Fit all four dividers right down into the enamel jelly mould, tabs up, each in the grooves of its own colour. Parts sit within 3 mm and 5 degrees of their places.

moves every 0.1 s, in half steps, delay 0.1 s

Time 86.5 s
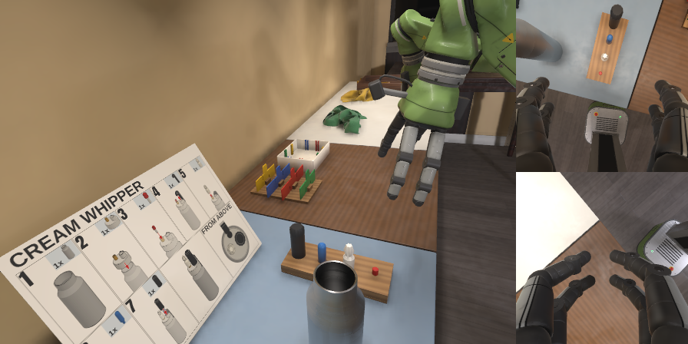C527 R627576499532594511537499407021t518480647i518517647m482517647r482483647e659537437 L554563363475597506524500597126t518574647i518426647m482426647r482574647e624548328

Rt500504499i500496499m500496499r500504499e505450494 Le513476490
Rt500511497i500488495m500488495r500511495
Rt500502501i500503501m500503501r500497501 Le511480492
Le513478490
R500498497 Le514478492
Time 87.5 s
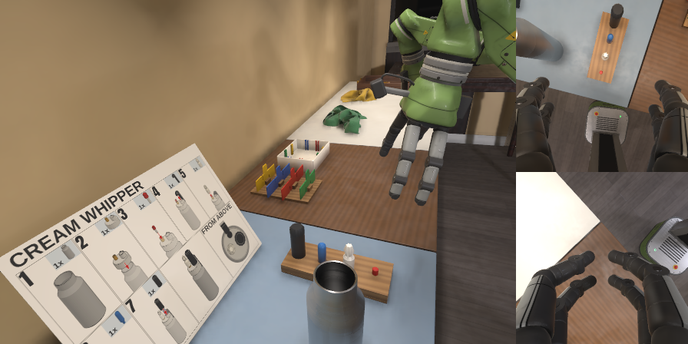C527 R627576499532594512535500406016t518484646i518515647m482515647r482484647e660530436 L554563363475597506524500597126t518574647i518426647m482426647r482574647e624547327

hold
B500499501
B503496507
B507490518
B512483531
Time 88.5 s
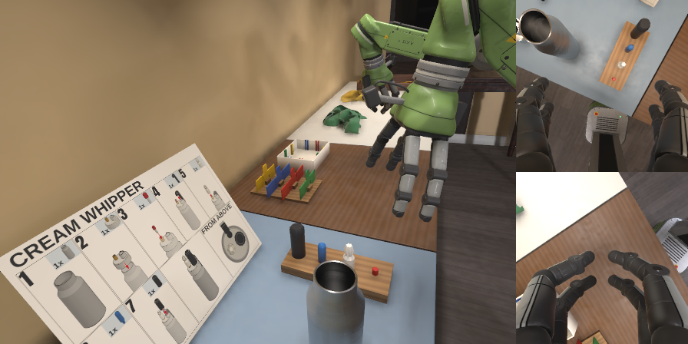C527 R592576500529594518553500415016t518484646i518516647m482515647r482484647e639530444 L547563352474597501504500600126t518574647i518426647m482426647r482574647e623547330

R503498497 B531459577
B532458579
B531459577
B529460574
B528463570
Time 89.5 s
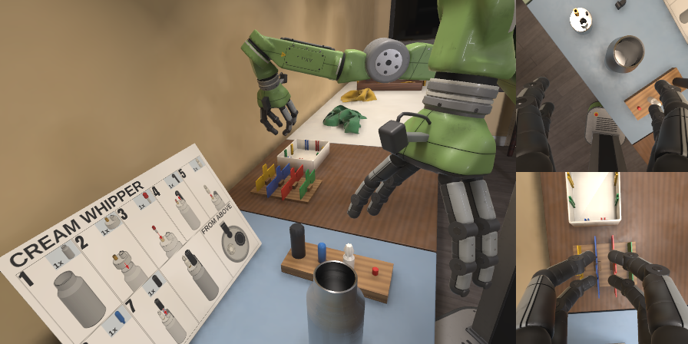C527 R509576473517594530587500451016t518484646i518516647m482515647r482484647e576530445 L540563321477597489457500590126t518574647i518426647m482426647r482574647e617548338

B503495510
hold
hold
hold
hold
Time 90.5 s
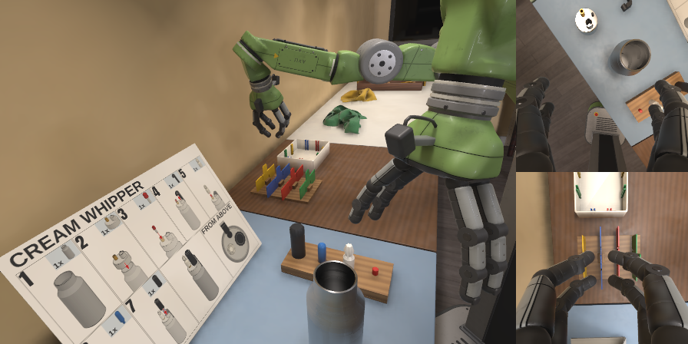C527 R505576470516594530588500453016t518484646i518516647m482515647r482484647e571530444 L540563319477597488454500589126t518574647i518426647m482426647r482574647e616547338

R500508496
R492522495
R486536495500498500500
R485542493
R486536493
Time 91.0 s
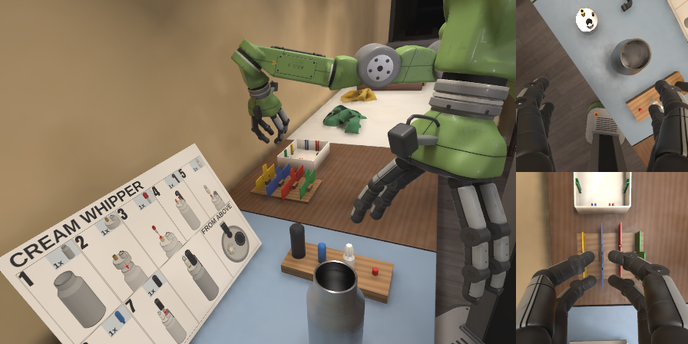C527 R503582469517594530589499454016t518484646i518516647m482516647r482484647e569533444 L540563319477597488454500589126t518574647i518426647m482426647r482574647e616547338

R492524495
R498512496
hold
hold
hold
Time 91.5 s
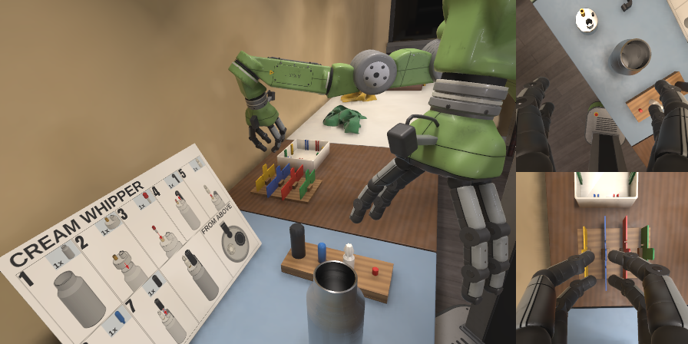C527 R501587468516594530589500454016t518484646i518516647m482516647r482484647e567536443 L540563319477597488454500589126t518574647i518426647m482426647r482574647e617547338

R504514498
R506532496
R506548494
R506552494500500502500
R507554492
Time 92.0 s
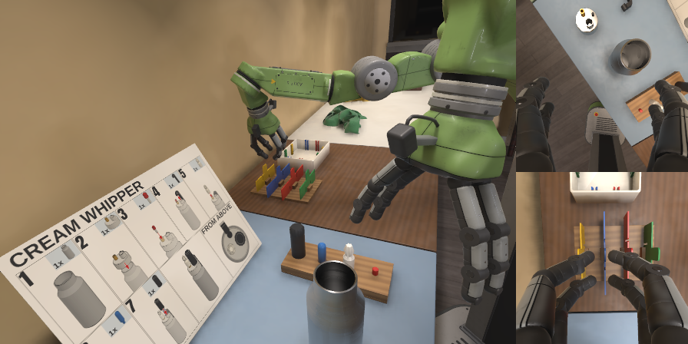C527 R501595468516594530589499454016t518484646i518516647m482516647r482484647e568540443 L540563319477597488454500589126t518574647i518426647m482426647r482574647e616547338

R507552492
R504546494
R502540494
R500536494
R500536496t500502500i500497500m500497500r500503500
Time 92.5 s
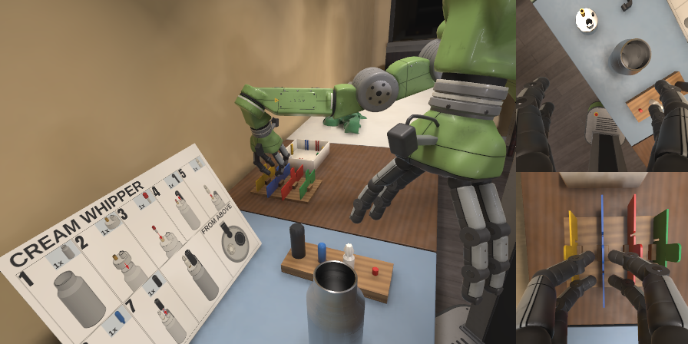C527 R502608466516594530589500454016t518484646i518516647m482516647r482484647e569547443 L540563319477597488454500589126t518574647i518426647m482426647r482574647e617547338

R502534496t500505500i500495500m500495500r500505500
R502528496i500494500m500494500r500505500
R502516498t500505500i500494500m500494500r500506500
Rt500505500i500494500m500494500r500506500
Rt500505500i500494500m500494500r500506500
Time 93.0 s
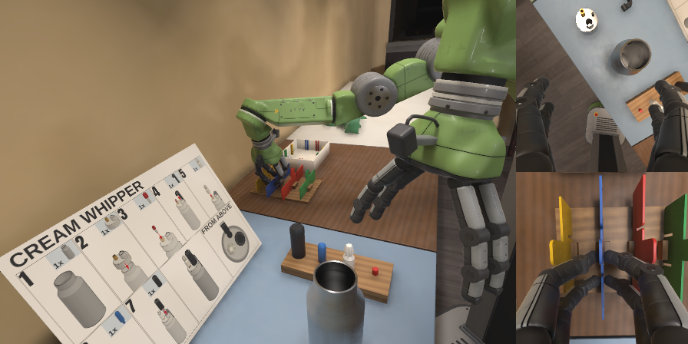C527 R501615466516594530589500454003t518490646i518509647m482509647r482490647e569550442 L540563319477597488454500589126t518574647i518426647m482426647r482574647e617547338

Rt500502500i500498499m500499499
Rt500509495i500485492m500485492r500515492
Rt500518489i500472482m500471482r500528482
R502494498t500525484i500464474m500463474r500536474
R502482498r500534476
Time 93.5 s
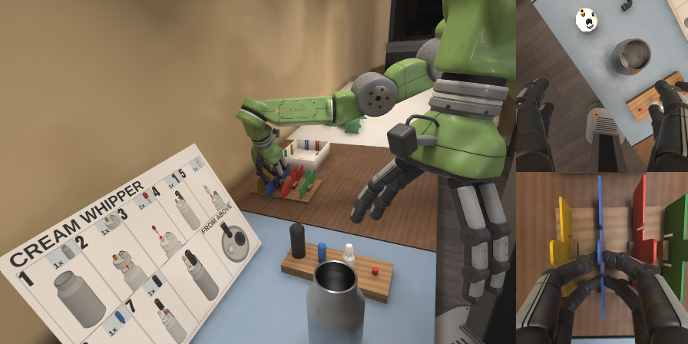C527 R501615466516594530589500454000t518493646i518506646m482507646r482494646e569550442 L540563319477597488454500589126t518574647i518426647m482426647r482574647e617547338

R502464498t500523486i500465476
R504442500r500534476
R506426502m500465476
R512418523
R524424548
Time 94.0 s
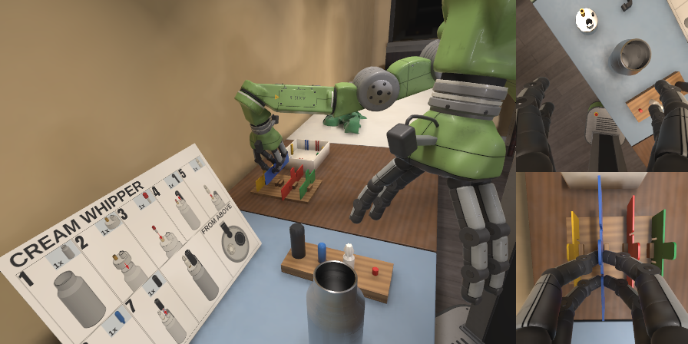C527 R502602466515594530589501454000t518494645i518506646m482507646r482494646e570546442 L540563319477597488454500589126t518574647i518426647m482426647r482574647e617547338

R538452579502502498500
R546480602504502496500
R552496612
R551498614504500496500
R552498612
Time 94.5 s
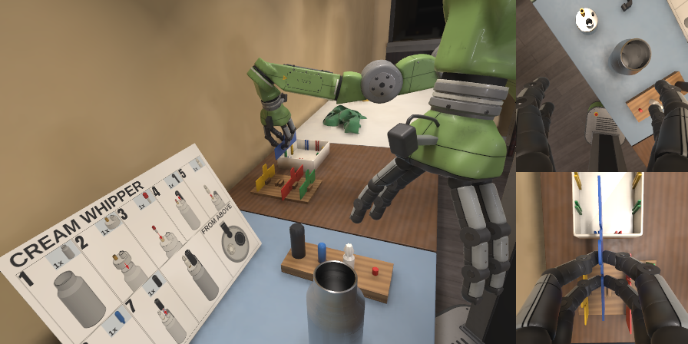C527 R512594491516594531588500453000t518494645i518506646m482507646r482494646e576544450 L540563319477597488454500589126t518574647i518426647m482426647r482574647e616547338

R550500608504500498500
R545508596506502498500
R536518577
R522528548
R512532521
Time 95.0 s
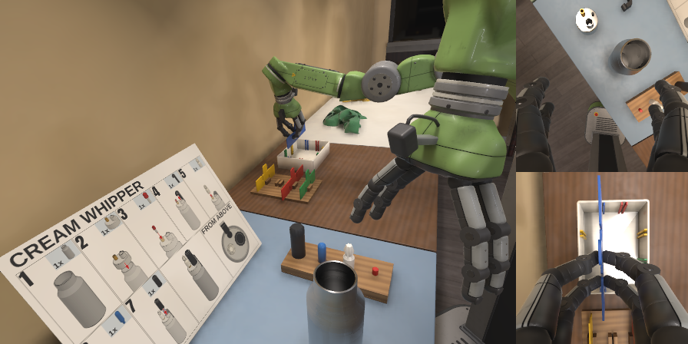C527 R523597516518592534588500452000t518494645i518506646m482507646r482494646e580546460 L540563319477597488454500589126t518574647i518426647m482426647r482574647e616547338

R506522504
hold
hold
hold
hold
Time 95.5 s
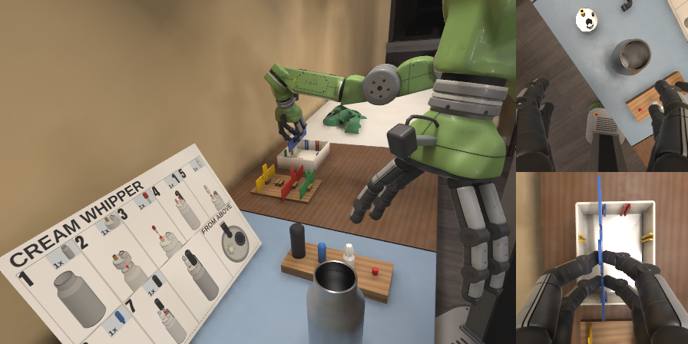C527 R523601517518592534588500452000t518494645i518506646m482507646r482494646e581549461 L540563319477597488454500589126t518574647i518426647m482426647r482574647e616547338

R504500498
R504502496
R502502496502502502500
R502502496
R504504498
R504506498
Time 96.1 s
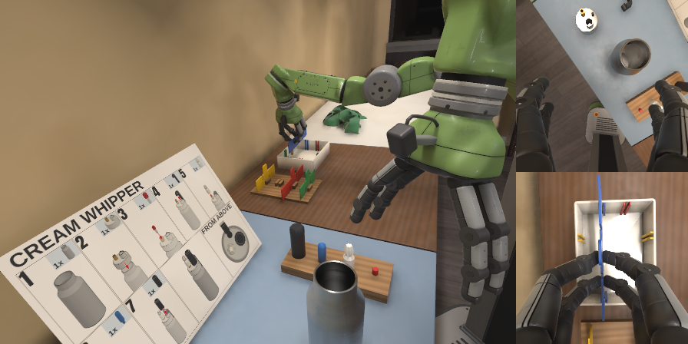C527 R524602517518592535587502452000t518494645i518506646m482507646r482494646e582549460 L540563319477597488454500589126t518574647i518426647m482426647r482574647e616547338

R504508498
R502508498
R502510498
R502508498
R502504496
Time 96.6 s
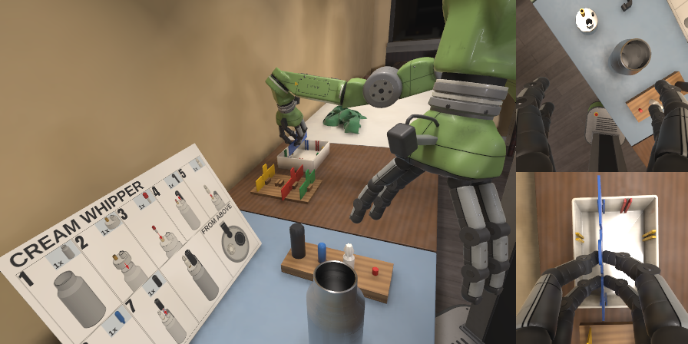C527 R524604517518592535587501452000t518494645i518506646m482507646r482494646e582551460 L540563319477597488454500589126t518574647i518426647m482426647r482574647e616547338

R500502496
R500502496
R502500496498502502500
R504500498496500504500
R504502500496500504500
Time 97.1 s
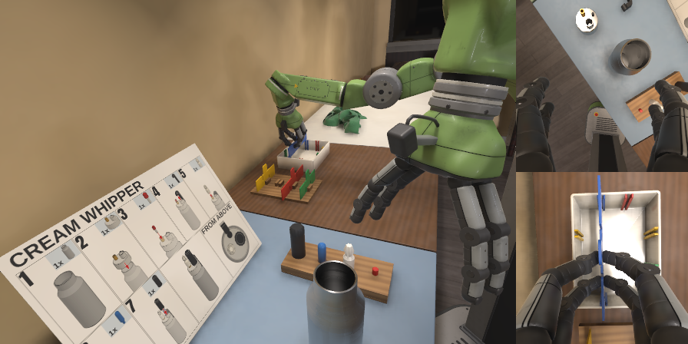C527 R523606516517592534587502451000t518494645i518506646m482507646r482494646e582551460 L540563319477597488454500589126t518574647i518426647m482426647r482574647e616547338

R504504500496500504500
R504504502496500502500
R504506502
R504506502
R504508500
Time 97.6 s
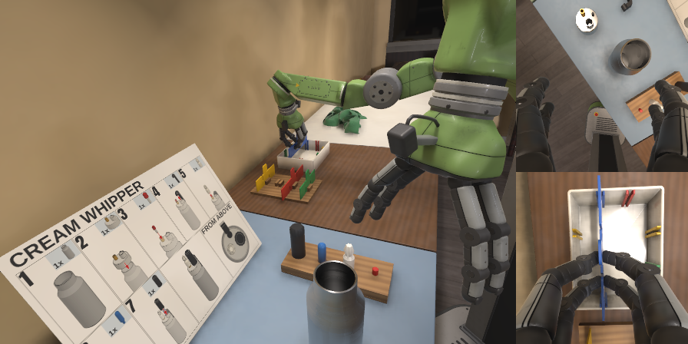C527 R524608517516594531587501451000t518494645i518506646m482507646r482494646e582551461 L540563319477597488454500589126t518574647i518426647m482426647r482574647e616547338

R504508500
R504510498
R504510498
R502510498
R502510500
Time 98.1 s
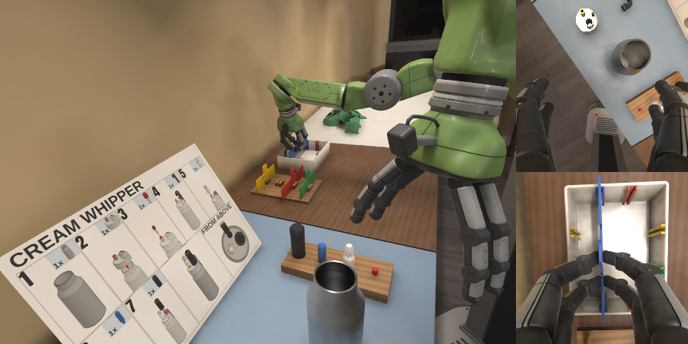C527 R524611517516594531587502451000t518494645i518506646m482506646r482494646e583553461 L540563319477597488454500589126t518574647i518426647m482426647r482574647e616547338

R504510498
R504508498
R502508500
R502510500
R504510498
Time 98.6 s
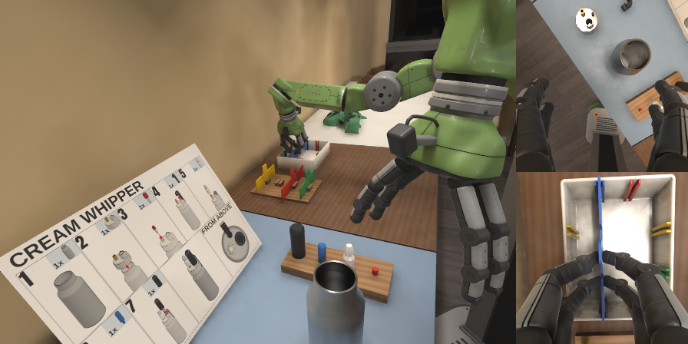C527 R524614517516594531587501451000t518494645i518506646m482507646r482494646e582553461 L540563319477597488454500589126t518574647i518426647m482426647r482574647e616547338

R504510498
R502508500
R502508500
hold
hold
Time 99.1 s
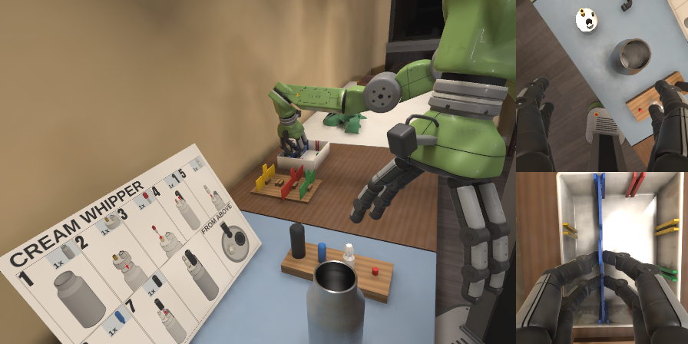C527 R524617517516594531587502451000t518494645i518506646m482506646r482494646e582554461 L540563319477597488454500589126t518574647i518426647m482426647r482574647e616547338

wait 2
R504498498t500517491i500473484m500472484r500527483
R504496498t500506497i500490495m500490495r500510495
Rt500499500i500501500m500501500r500499500
Rt500499500i500501500
Rt500499500i500501500m500501500r500499500
Rt500498500i500501500m500502500r500499500
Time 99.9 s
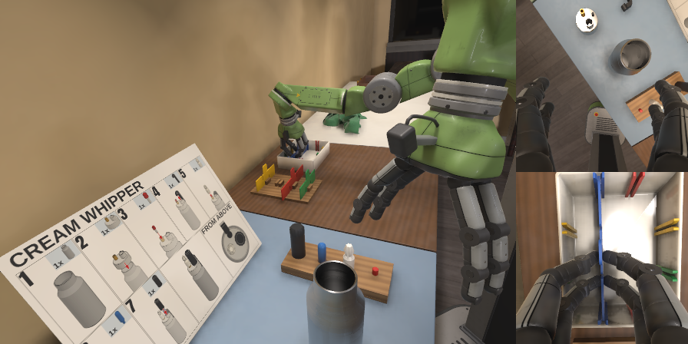C527 R524617517516594531587502451001t518491646i518508646m482509647r482492647e583554461 L540563319477597488454500589126t518574647i518426647m482426647r482574647e616547338

Rt500494500i500506500m500506500r500493500
Rt500493500i500507500m500507500r500492500
Rt500495500
R502494500r500497500
R502480498t500500501m500501500
R502460498
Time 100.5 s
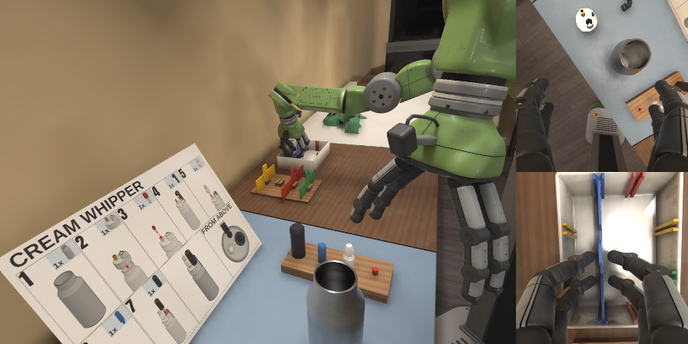C527 R524616517516594531587502451015t518484646i518515646m482516647r482484647e583554461 L540563319477597488454500589126t518574647i518426647m482426647r482574647e616547338

R500434496
R497418490
R475432462
R449460428
R435484409
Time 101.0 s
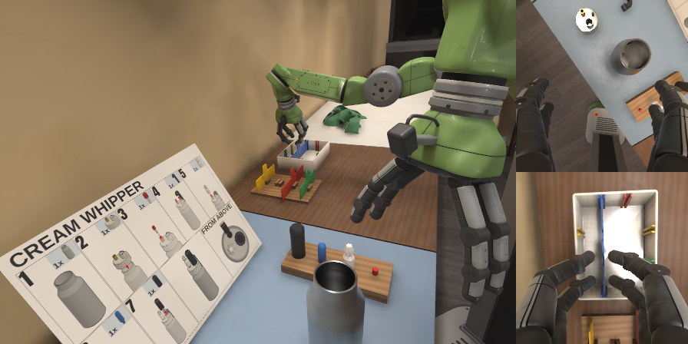C527 R522601514515594531587502451015t518484647i518516647m482516647r482484647e581549460 L540563319477597488454500589126t518574647i518426647m482426647r482574647e616547338

R429496402500498498500
R429502400
R431500402
R437498409498498500500
R444498417
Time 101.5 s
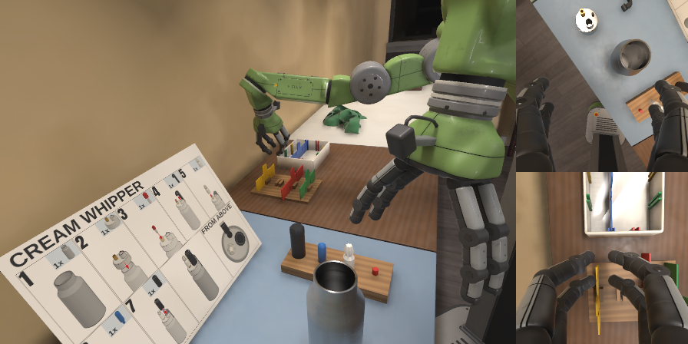C527 R502600488516593532588501452015t518484647i518516647m482516647r482484647e568544452 L540563319477597488454500589126t518574647i518426647m482426647r482574647e616547338

R459498437
R473498458500500500500
R488498477
hold
R504498498
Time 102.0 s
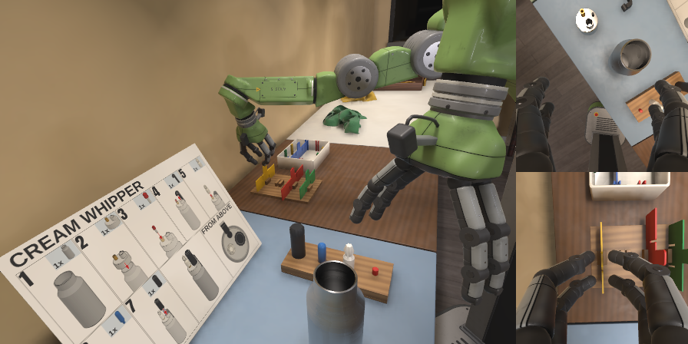C527 R492600474517593532588500453015t518484647i518516647m482516647r482484647e558538446 L540563319477597488454500589126t518574647i518426647m482426647r482574647e617547338

hold
hold
hold
R502512498
R500526498
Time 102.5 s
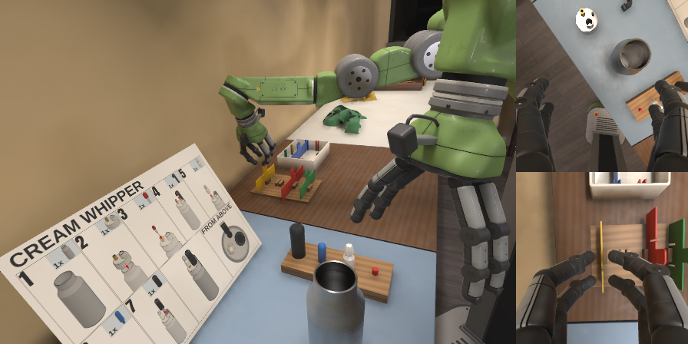C527 R492600474517593532588500453015t518484647i518516647m482516647r482484647e558538446 L540563319477597488454500589126t518574647i518426647m482426647r482574647e617547338

R502532498
R502532496500498502500
R502536496
R502534496t500503500i500497500m500497500r500503500
R502530496t500506500i500495500m500495500r500505500
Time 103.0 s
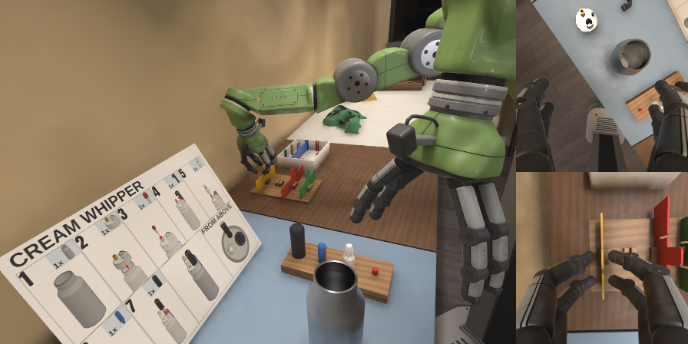C527 R491609473517593532588500453015t518484647i518516647m482516647r482484647e558540446 L540563319477597488454500589126t518574647i518426647m482426647r482574647e617547338

R502528496r500505500
R502516498t500506500i500495500m500495500r500505500
Rt500506500i500495500m500495500r500505500
Rt500505500i500495500m500495500r500505500
Rt500501500i500499500m500495500r500505500
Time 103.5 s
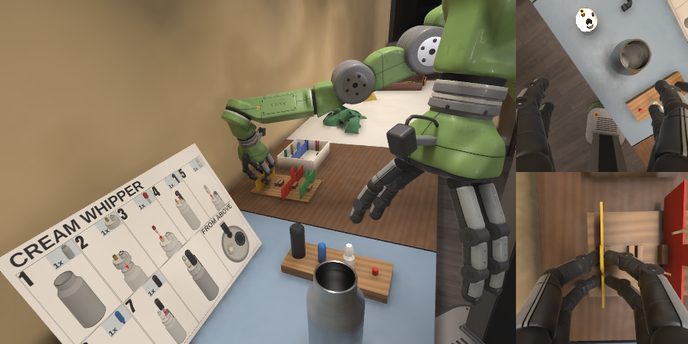C527 R491615473517593532588500453001t518492647i518510647m482510647r482490647e557541446 L540563319477597488454500589126t518574647i518426647m482426647r482574647e617547338

Rt500506497i500491496m500492497r500507497
Rt500516491i500477487m500479488r500521488
Rt500525485i500466478m500467478r500532478
Rt500526483i500464475m500465475r500534476
Rt500525484m500466476
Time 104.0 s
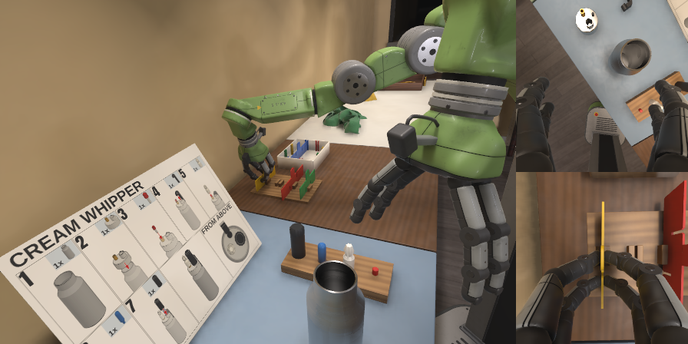C527 R491615473516593532588500453000t518495646i518508646m482507646r482494646e557541446 L540563319477597488454500589126t518574647i518426647m482426647r482574647e617547338

R504496500
hold
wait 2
R504480498
R504462498
R504440498
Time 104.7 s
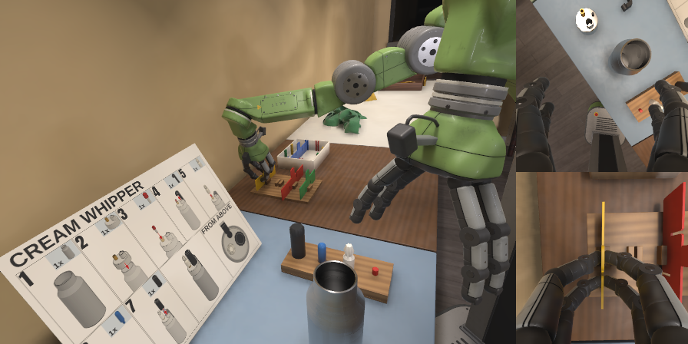C527 R491614473516593532588500453000t518495646i518508646m482506646r482494646e557541446 L540563319477597488454500589126t518574647i518426647m482426647r482574647e617547338

R506424502
R519418515500498498500
R534426529500494498500
R541452537502472498500
R543480539502450498500
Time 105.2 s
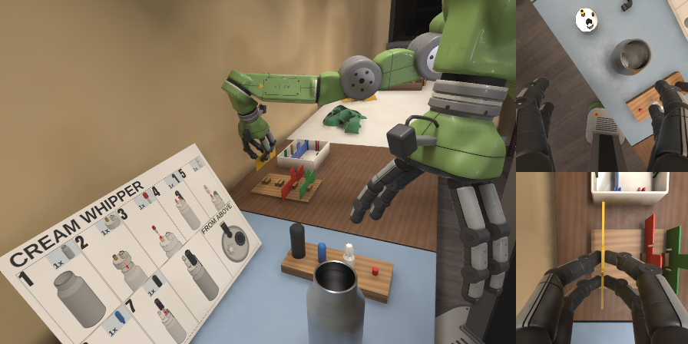C527 R494596476515594532590501456000t518495646i518508646m482506646r482494646e562539447 L540563319477597488454500589126t518574647i518426647m482426647r482574647e617547338

R554498550502440498500
R567498563504438498500
R575498570504438498500
R575498572504438498500
R575500572504436500500
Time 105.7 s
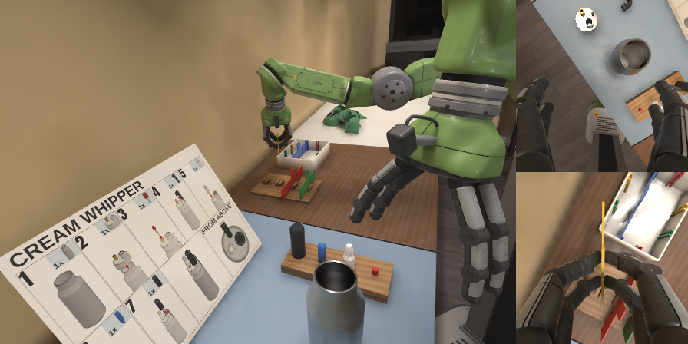C527 R508593491497593537600501507000t518495646i518508646m482506646r482494646e584550449 L540563319477597488454500589126t518574647i518426647m482426647r482574647e616547338

R573500570504438500500
R573500572504438500500
R571498572504438502500
R569498569502438502500
R565500563502440502500
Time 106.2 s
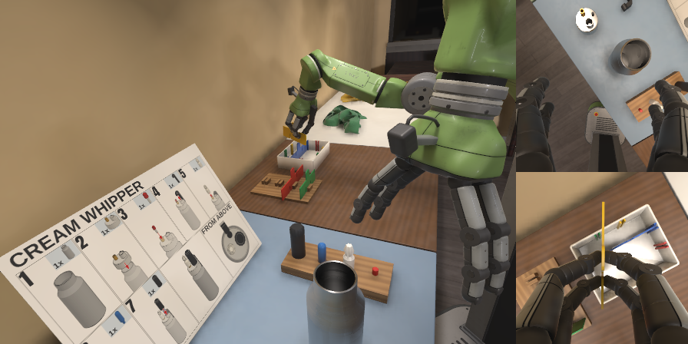C527 R527594511475592531579501561000t518495646i518508646m482506646r482494646e606556451 L540563319477597488454500589126t518574647i518426647m482426647r482574647e616547338

R556504554504448502500
R543512541504460502500
R528522526502478500500
R517530515
R510522505
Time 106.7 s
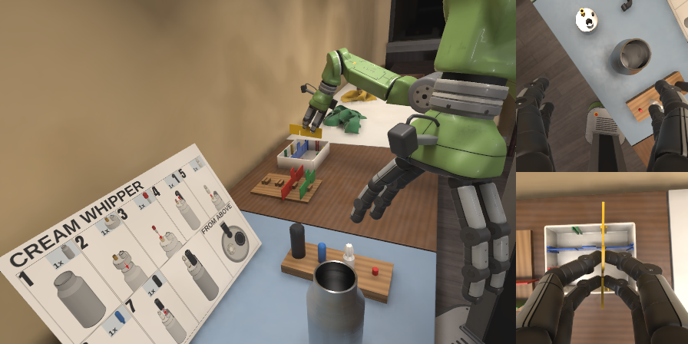C527 R539596523463591520548501587000t518495646i518508646m482506646r482494646e612556454 L540563319477597488454500589126t518574647i518426647m482426647r482574647e616547338

hold
hold
Re500480500
Re500484500
hold
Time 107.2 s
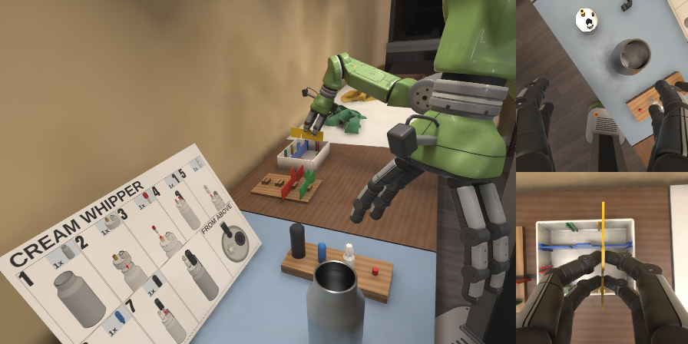C527 R540599524463591520548500587000t518495646i518508646m482506646r482494646e612557454 L540563319477597488454500589126t518574647i518426647m482426647r482574647e616547338

hold
hold
hold
R502500498500498500500
R500504498502496500500
R500508498504496498500
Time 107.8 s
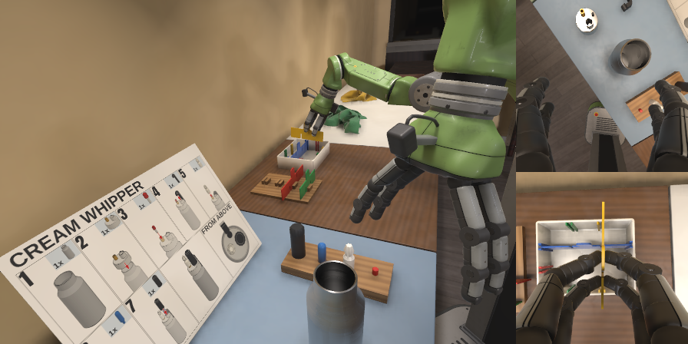C527 R540600524463591520548500588000t518495646i518508646m482506646r482494646e612555454 L540563319477597488454500589126t518574647i518426647m482426647r482574647e616547338

R500508496
R500510496504498498500
R502510496
R502510498502498500500
R502508498
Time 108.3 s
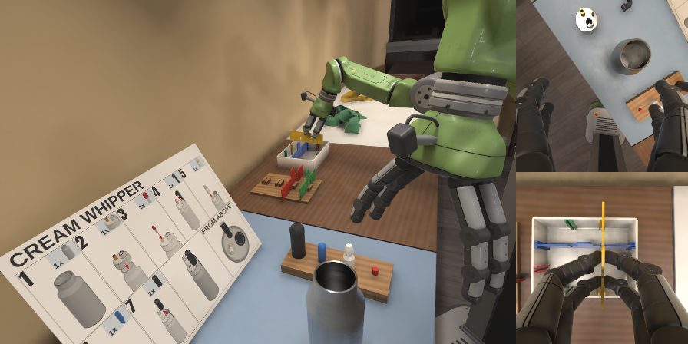C527 R539602524464591522546497589000t518495646i518508646m482506646r482494646e612556453 L540563319477597488454500589126t518574647i518426647m482426647r482574647e616547338

R502508498
R502508498
R504508498
R506506498
R506502496
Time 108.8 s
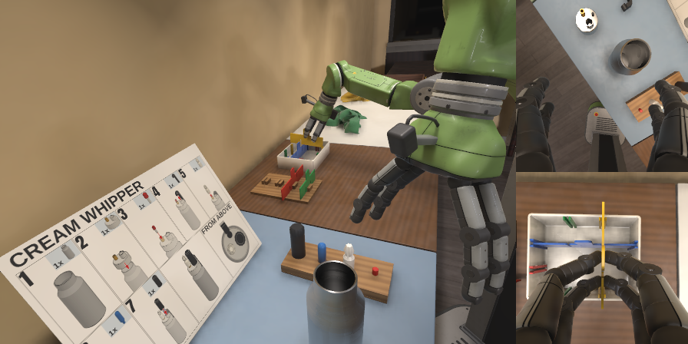C527 R539605524464591522545497589000t518495646i518508646m482506646r482494646e613557452 L540563319477597488454500589126t518574647i518426647m482426647r482574647e616547338

R506500496500500498500
R504500498498500496500
R502502500496500494500
R500504500495500492500
R500504500
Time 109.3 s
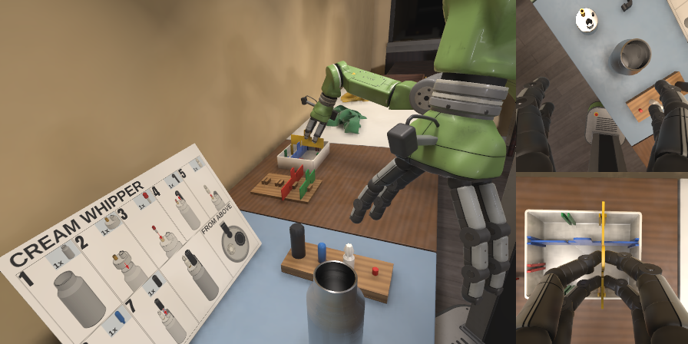C527 R540606523466592521545497589000t519495646i518508646m482506646r482494646e612557453 L540563319477597488454500589126t518574647i518426647m482426647r482574647e616547338

R500506502498500496500
R500506502
R500506500
R500508500
R502508500
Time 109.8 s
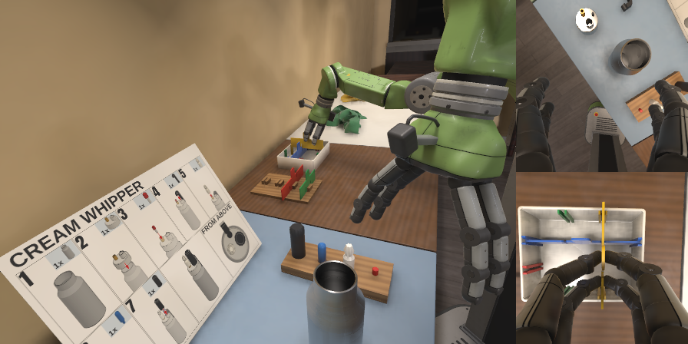C527 R539608524470593519545497589000t519495646i518508646m482506646r482494646e610557455 L540563319477597488454500589126t518574647i518426647m482426647r482574647e616547338

R502510498
R502510498
R502510498
R502508500
R502510500
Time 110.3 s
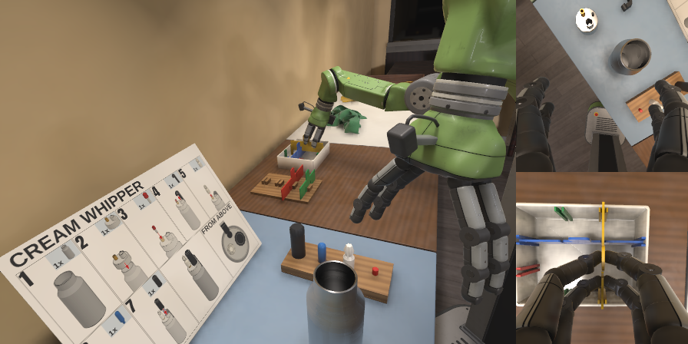C527 R539612524470593519545497589000t518495646i518508646m482506646r482494646e610557455 L540563319477597488454500589126t518574647i518426647m482426647r482574647e616547338

R502510498
R502510498
R502510500
R502510500
R502510498
